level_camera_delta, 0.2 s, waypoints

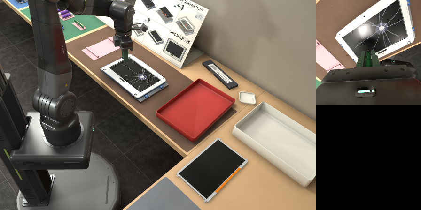R -103 799 1049, 2 100 0, 31 0 -95, 17. Base. Camera 900, 4 72 69, 100 -5 0

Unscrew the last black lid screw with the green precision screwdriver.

R496499484500556500491 B500500500
